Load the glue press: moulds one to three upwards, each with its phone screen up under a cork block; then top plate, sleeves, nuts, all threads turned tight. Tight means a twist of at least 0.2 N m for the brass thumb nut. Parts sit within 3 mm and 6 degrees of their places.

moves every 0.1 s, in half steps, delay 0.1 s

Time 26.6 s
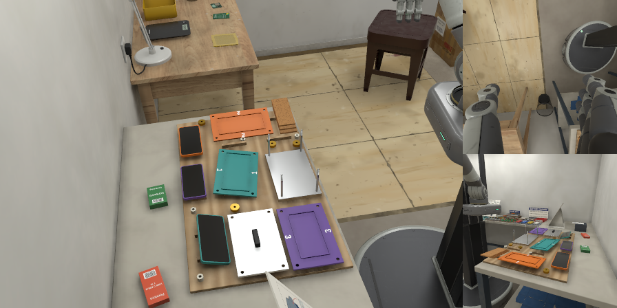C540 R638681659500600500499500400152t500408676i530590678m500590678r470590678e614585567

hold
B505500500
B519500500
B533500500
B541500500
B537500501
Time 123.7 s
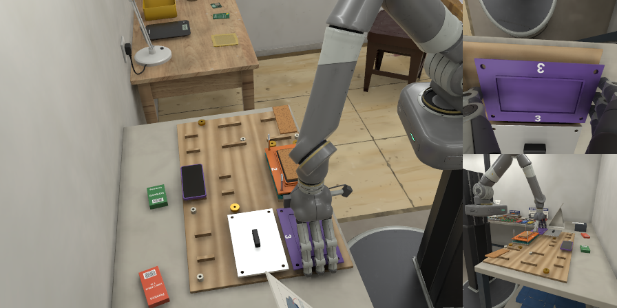C540 R532737446500600499514499401152t500387662i530609665m500609666r470609666e565583486

Rt500513508i500493504m500492504r500493504
R500502498
Rt500512507
R500502500i500494503
R500492500
R500480500
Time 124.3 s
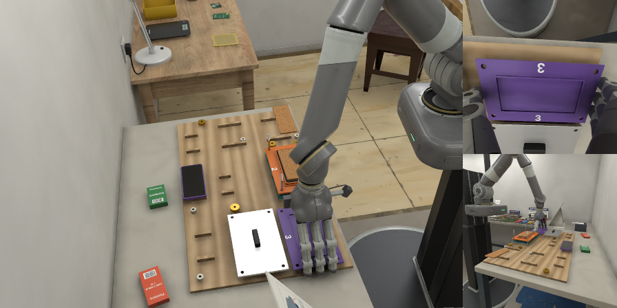C540 R532737445500600499514499401152t500388663i530609666m500608666r470609666e566583485

R500462502
R501448504
R499432513
R498422523
R495422545
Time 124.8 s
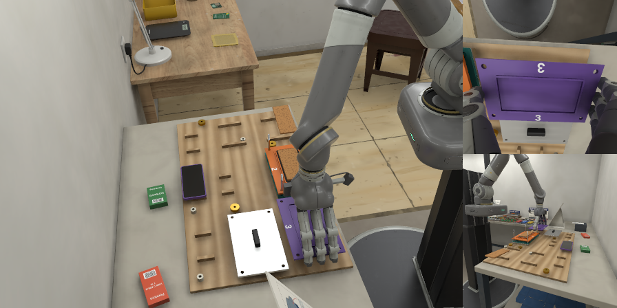C540 R532725447500600499515499401152t500388663i530609666m500608666r470608666e572577491

R494428566
R492440582
R491454593
R491468601
R490478606
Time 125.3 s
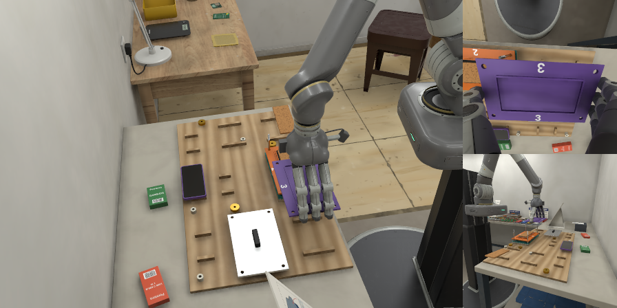C540 R530707465500600498515498401152t500388663i530609666m500608666r470608666e587566504

R492488605
R491498603
R491506593
R491514581
R495520561
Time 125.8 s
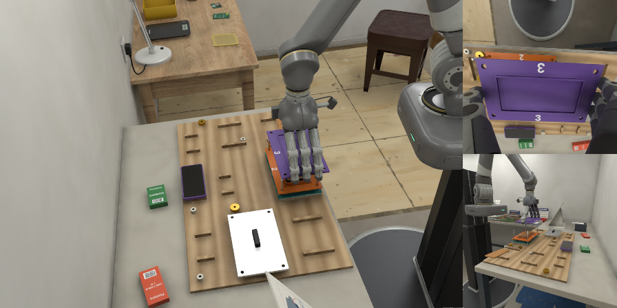C540 R528705494500600498515498401152t500388663i530609666m500608666r470608666e593564513

R496522542
R498520523
R499520511
R501516504
R500510500
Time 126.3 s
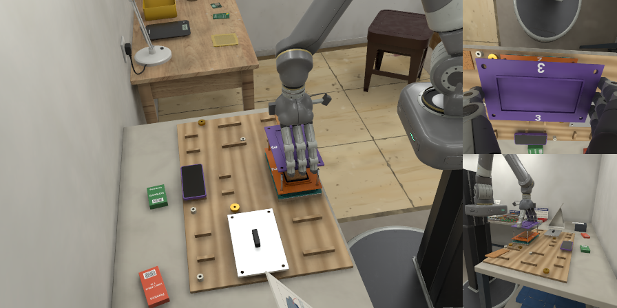C540 R527711504500600499515499401152t500388663i530609666m500608666r470608666e589566517

hold
R500500500
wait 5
R500500500
R500504500
R500506498t500511507m500491505
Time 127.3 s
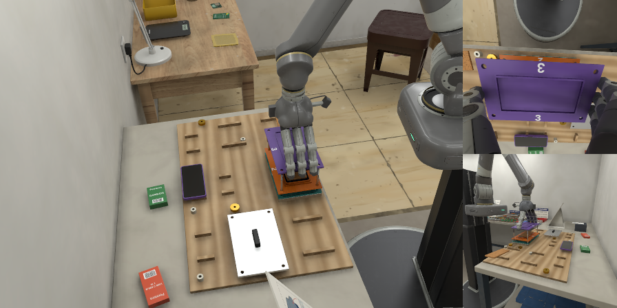C540 R527712504500600499514499401152t500388663i530609666m500608666r470608666e588567517

R500506498
R500506500
R500508502
R500510500
R500510500
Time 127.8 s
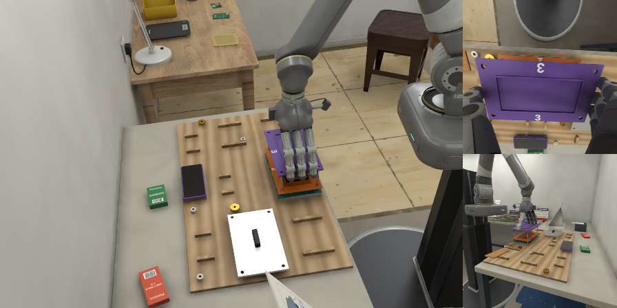C540 R527715504500600499514499401152t500388663i530608666m500608666r470608666e586567517

R500510500
R500510502
R500510502
R500510500
R501510498
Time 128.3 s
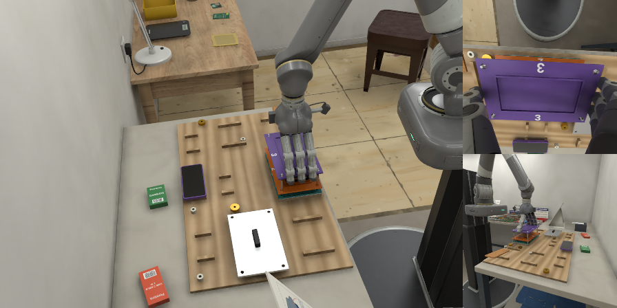C540 R527718504500600499514499401152t500388663i530608666m500608666r470608666e584569517

R500510500
R500510500
R500510500
R500508500
R500506500
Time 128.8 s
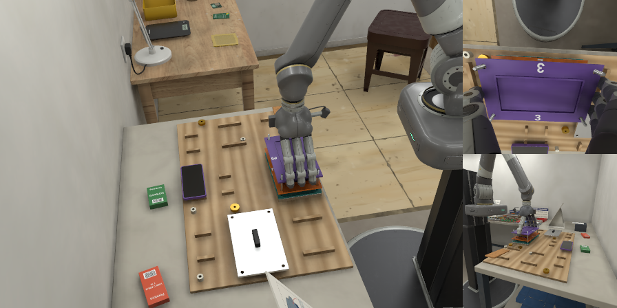C540 R527721504500600499514499401152t500388663i530608666m500608666r470608666e581570518

hold
hold
hold
hold
R502506500500500502500
R502514500
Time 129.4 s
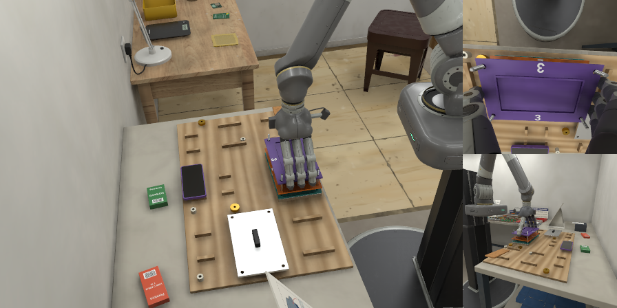C540 R527722504500600499514499401152t500388663i530608666m500608666r470608666e580571518

R502516500
R500512500
R500508500
R500506500
R500506500
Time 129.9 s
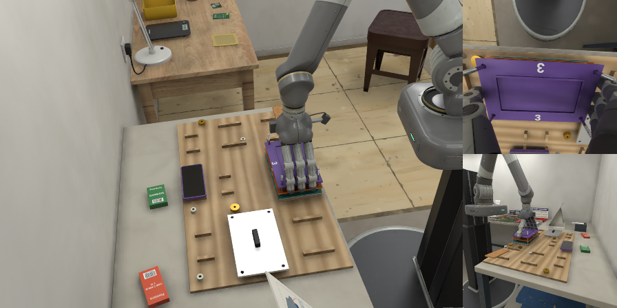C540 R527726504499600499514499401152t500388663i530608666m500608666r470608666e578572517

hold
hold
R500500502
hold
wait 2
Rt500507504i500498501m500496502r500497501
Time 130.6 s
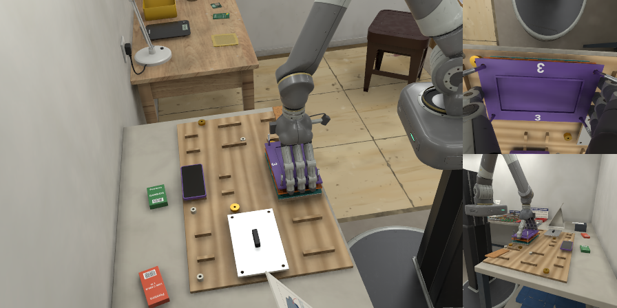C540 R527727504499600499514499401152t500388663i530608666m500608666r470608666e577573518

Rt500501500i500499500m500499500r500499500
Rt500499499i500501499m500501499r500501499
Rt500497498i500503498m500503498r500503498
Rt500497497i500505497m500504497r500504497
Ri500504498r500504498
Rm500503498
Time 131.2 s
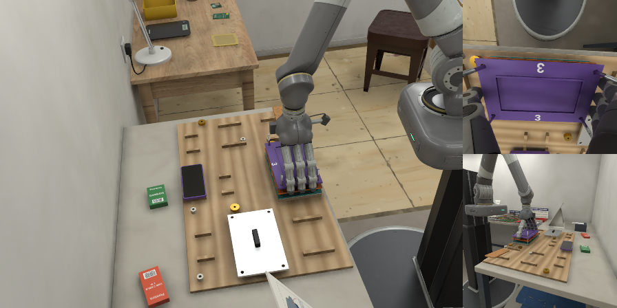C540 R527727504499600499514499401152t500385660i530611664m500611664r470611664e577573518

Rr500502499
hold
Rm500502499
Rt500500501i500501500
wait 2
R500492500t500501500
R500480500
R500466500
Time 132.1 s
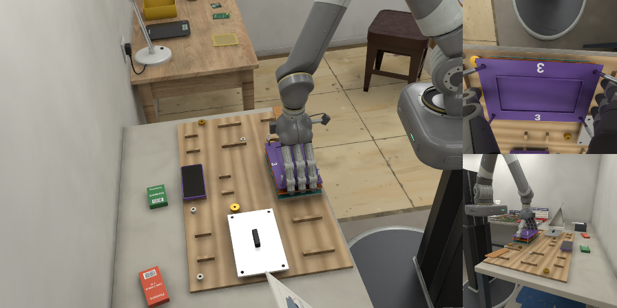C540 R527726504499600499514499401152t500384659i530615663m500614662r470614662e577572518

R500454498t500504504i500497501m500495503r500495503
R489444499t500511509i500489507m500488509r500488509
R479438499t500511509i500489507m500488509r500488509
R462444497t500513509i500489508m500487509r500487509
R443454496t500512508i500488508m500487508r500487508
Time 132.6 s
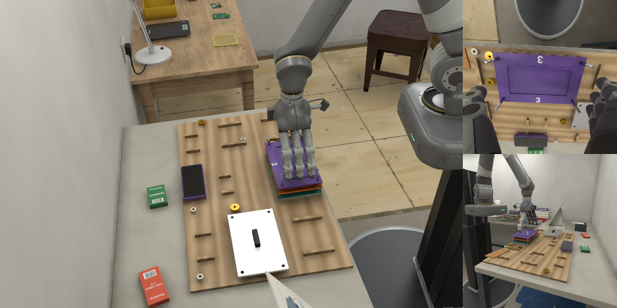C540 R525712504499600499514499401152t500391666i530607668m500605669r470605669e587567517

R424468494t500511508i500489508m500487507r500487507
R410478494t500511506i500488506m500488504r500488504
R401492492t500511504i500488504m500496502r500496502
R399502492i500494501m500495500r500495500
R399510492500502500500t500502500i500496500m500497500
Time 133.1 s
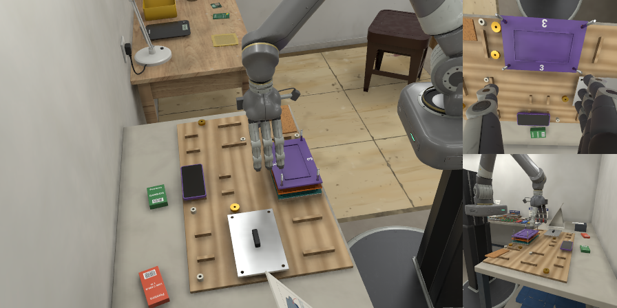C540 R503704503500600499514499401152t500408676i530589678m500588678r470588678e578572518

R399516492t500499500
R401524492t500501500i500499500
R403528493t500506502i500497501m500497501r500498501
R405532493t500501500i500499500m500499500r500500501
R410536494t500505502i500496501m500497501r500497501
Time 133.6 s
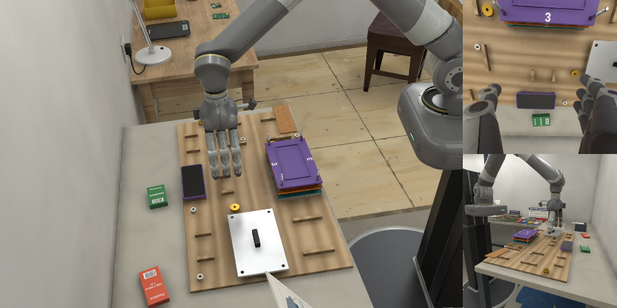C540 R476709500501600499513499401149t500412677i530585678m500584678r470584678e558588518

R424536494t500500499i500501500m500502500r500501500
R439534495
R454532497500502502500t500498498
R467530498
R481524499
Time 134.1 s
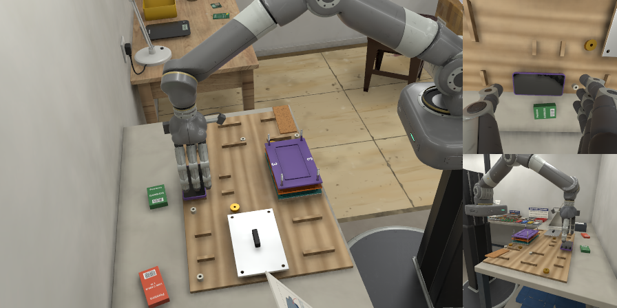C540 R456719499501600499513499401148t500414676i530585678m500585678r470584679e543607515

R494518500
R498514500
R500510500
hold
hold
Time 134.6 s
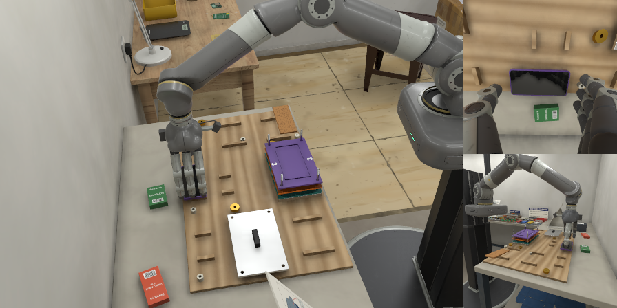C540 R453724499500600499513499401150t500413676i530585678m500585678r470584679e541612514

hold
hold
hold
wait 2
R502510500500498500500
R502520501
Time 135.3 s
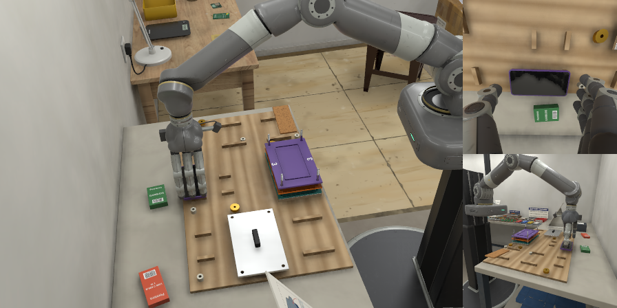C540 R453724499500600499513499401150t500413676i530585678m500585678r470584679e541611514

R502526501498498500500
R502526500498498500500
R502522500500498500500
R502516500
R500512500
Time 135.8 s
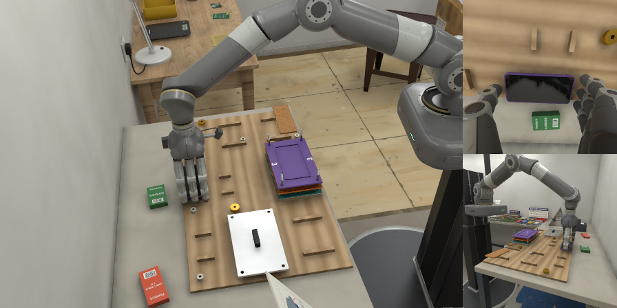C540 R454731499500600499515499401150t500413676i530585678m500585678r470584679e540614515

R500510502t500505501i500497500m500497500r500497500
R500508500t500506501i500496500m500496500r500496500
Rt500505500i500496499m500496499
R500502500i500496499m500496499r500497499
Rt500497500i500496500m500496500r500497500
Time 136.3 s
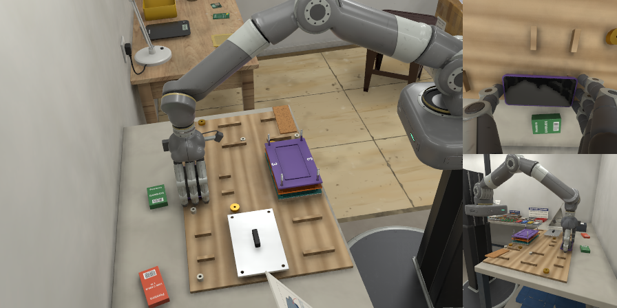C540 R454733499500600499515499401139t500418676i530580678m500581678r470580679e539615515

Ri500495500m500499500r500496500
Ri500494500r500496500
Ri500495500r500496500
Ri500500501r500496500
Rt500501500i500501500r500496500
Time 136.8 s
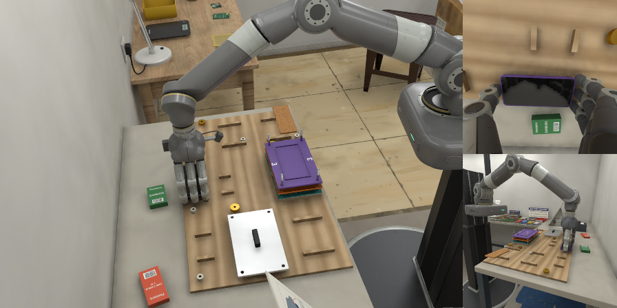C540 R454733499500600499515499401142t500414676i530575678m500579678r470574678e539616515

Rt500504500i500498500m500499500r500501500
Rt500510502i500494501m500496501r500498501
Rt500514503i500493501m500494501r500495501
R502496500t500514503i500491501m500494501r500492501
R504490499t500514502i500490501m500494501r500491501
R508480500
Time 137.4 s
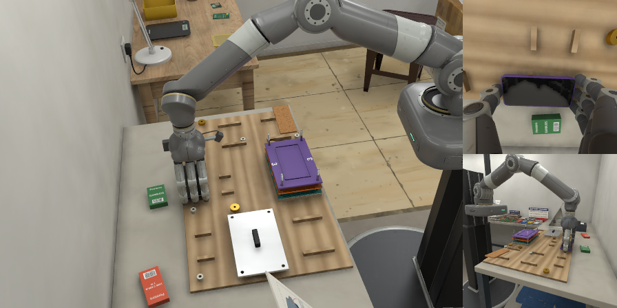C540 R454733499500600499515499401136t500417676i530574678m500576678r470574678e539615515

R523470502i500490501
R538462503t500514503
R555456505
R569454505
R584454508
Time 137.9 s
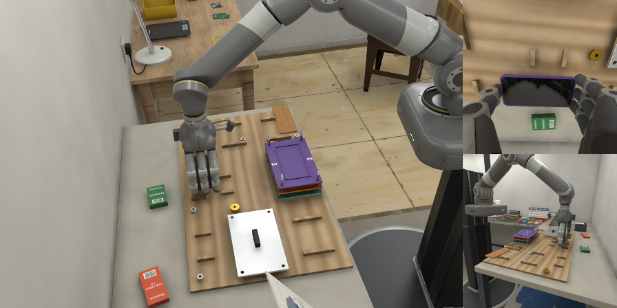C540 R464723500500600499515499401136t500417675i530574678m500576678r470574678e545604517

R595454507
R598454506
R598458506
R601462508
R601466508
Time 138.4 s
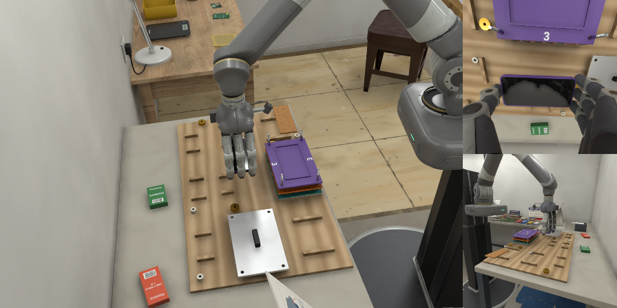C540 R491711501499600499515499401136t500417675i530574678m500576678r470574678e564582519

R603468507
R601472508
R590478506
R580486507
R563496505
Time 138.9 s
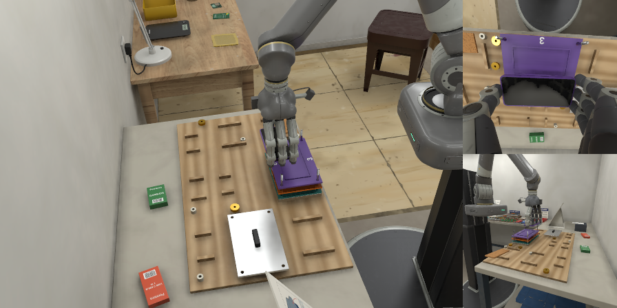C540 R518704503499600499515499401136t500417675i530574678m500576678r470574678e586567517

R548504502
R527512501
R513516501501502498500
R504514501
R500510500500500498500
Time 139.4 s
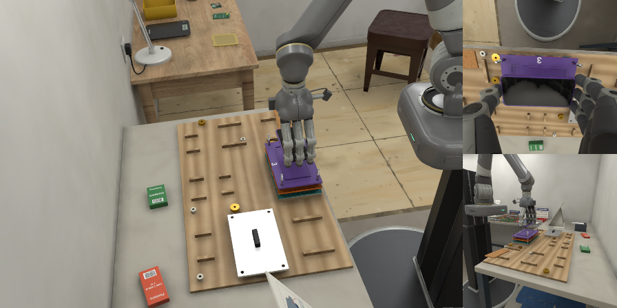C540 R527707504500600499514499401136t500417675i530574678m500576678r470574678e593564516

hold
hold
hold
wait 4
R502508500500500502500
R502520500
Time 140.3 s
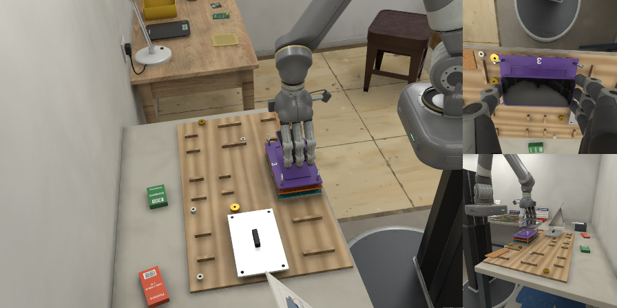C540 R527708504501600499514499401136t500417675i530574678m500576678r470574678e591565517

R500528500
R499532502500502500500
R500530502
R500524500
R502516500
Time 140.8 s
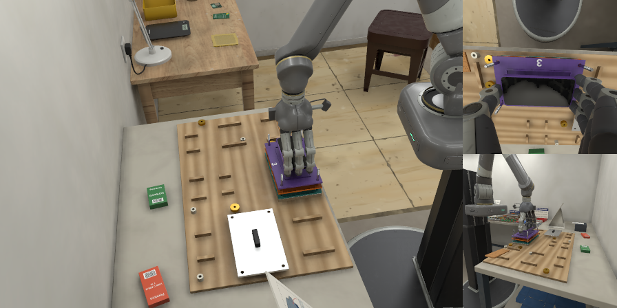C540 R527715504500600499513499401136t500417675i530574678m500576678r470574678e586568518

R500512500
R500510500
R500508500
hold
R500502502
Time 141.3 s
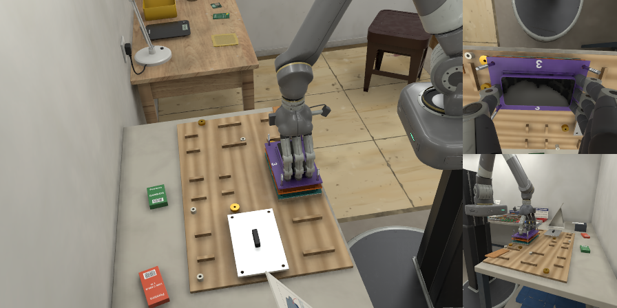C540 R527719504500600499513499401136t500417675i530574678m500576678r470574678e582569518

hold
hold
hold
R502500500t500508502i500495501m500498500r500496500
Rt500501500i500500501m500500501r500500501
R500500500t500498500i500502500m500502500r500501500
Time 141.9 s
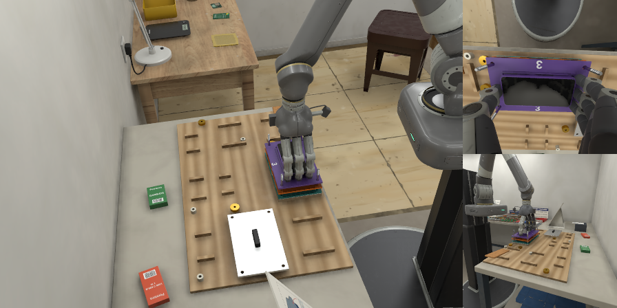C540 R527720504500600499513499401136t500416675i530574678m500576678r470574678e582570518

Rt500497500i500502500m500503500r500502500
Rt500496500i500503500m500503500r500503500
Rt500496500i500509500m500506500r500508500
Rt500499500
Rt500501501
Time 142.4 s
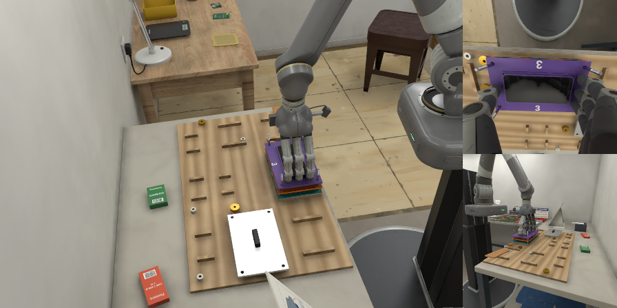C540 R527720504500600499513499401148t500411675i530582678m500582678r470581678e582570518

Ri500501500
Rt500502501
Rt500501500i500499500
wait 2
R500490500
R500478500
R500464502500502500500
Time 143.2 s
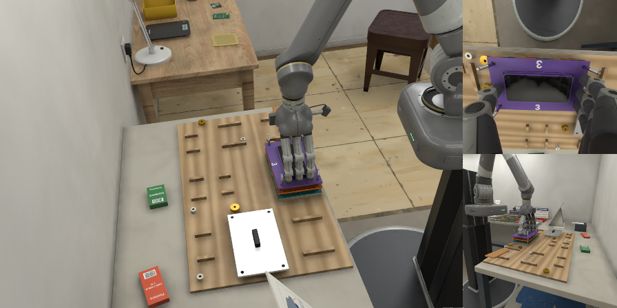C540 R527718504500600499513499401147t500414676i530584678m500584678r470584678e583569518

R502452508500506500500t500504500i500495500m500497500r500496500
R499448519499512502500t500512500i500487500m500489500r500488500
R500450531499520502500i500488500
R500458548499530502500t500509500i500488500m500490500r500489500
R499468560499540502500t500506500i500488500m500490499r500489500
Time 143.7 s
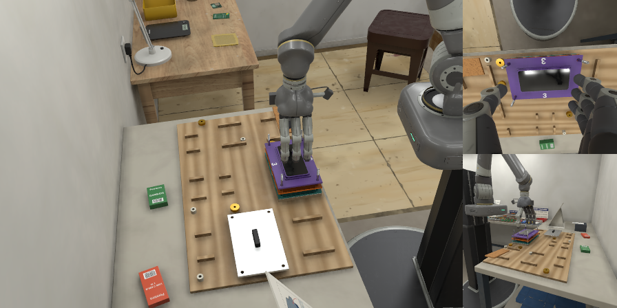C540 R527705509498600498501498400126t500424676i530572678m500573679r470572678e594564517

R499482568499544504500t500505500i500487500m500490499r500489500
R499492570501546504500t500506500i500488500m500489500r500489500
R499500570501548504500t500508500i500488500m500487500r500489500
R499506570501548504500t500509500i500488500m500487500r500488500
R500512572501548504500t500510500i500488500m500488500r500488500
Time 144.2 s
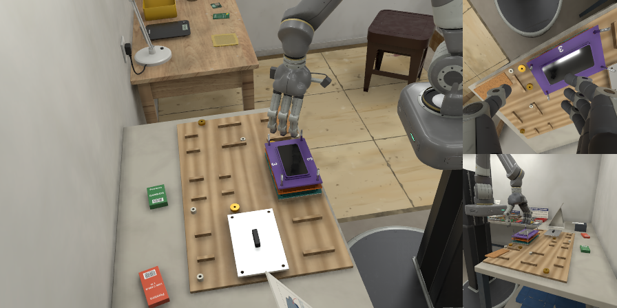C540 R527702529494600500458497409100t500433676i530553678m500556678r470556678e600562518

R500514572503546505500t500510500i500495500m500489500r500489500
R499518570503546505500t500510500i500496500m500495500r500495500
R499522568503546503500t500510500m500495500r500496500
R499526570503546503500t500510500i500498500
R499530568503546503500t500499500i500499500m500499500r500499500
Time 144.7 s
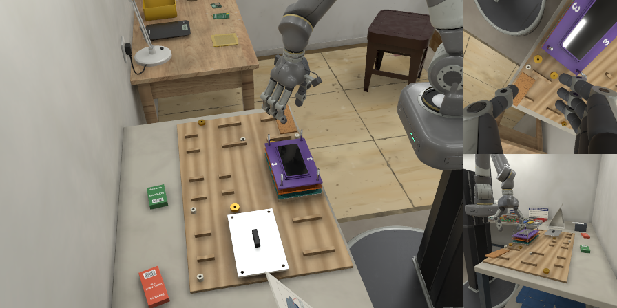C540 R526707548491599505422496437075t500446676i530544678m500544678r470544678e596564523

R498532566505546505500t500502500i500497500m500497500r500497500
R500532564505542503500t500503500i500499500m500499500r500499500
R500534556505536503500
R498534548505532503500t500505500m500501500r500501500
R499530535504526501500t500501499m500499500r500500499
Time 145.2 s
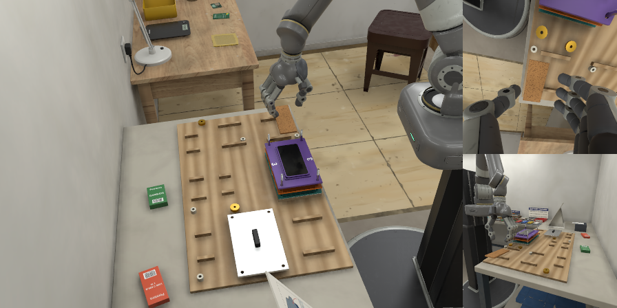C540 R526716566491599511404495472069t500451676i530543678m500542678r470542678e586569528

R500528525502518501500t500505499i500497500m500498500r500498500
R500524515502510501500t500503500i500501500m500501500r500501500
R502520508t500502500i500501500m500501500r500501500
R500514502
R500510500500500500500
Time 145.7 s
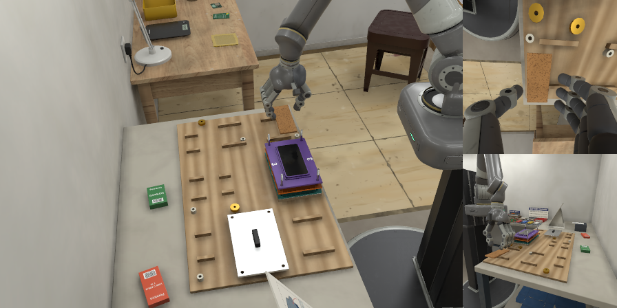C540 R526723571492599514401495484065t500455676i530543678m500543678r470543678e579574531

R500506500
hold
hold
hold
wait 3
R500508500
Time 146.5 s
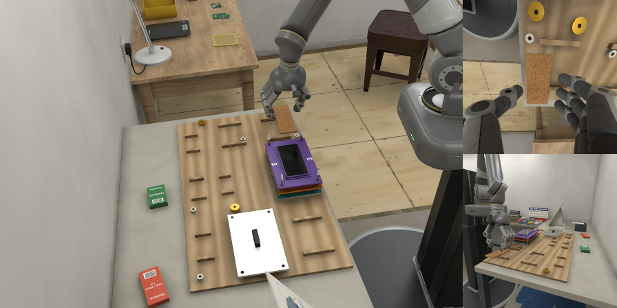C540 R526724571493599514401495484065t500455676i530543678m500543678r470543678e578574531

R500518502
R500522502
R500522502
R500520502
R499516502
